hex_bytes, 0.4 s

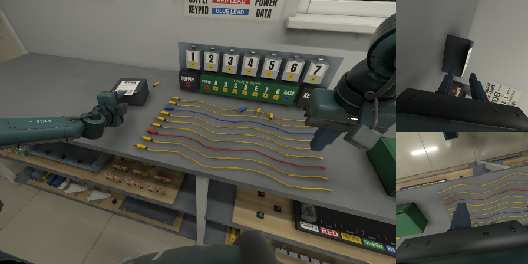R 244 270 256, 4 98 18, -97 0 25, 0. L -280 371 583, 5 21 98, 0 -98 21, 36. Base. Head 15 43. Camera 449, 0 68 73, 100 0 0

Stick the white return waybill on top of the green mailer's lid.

800800800800800800FFF81E80082180F80280EABD800800800800800
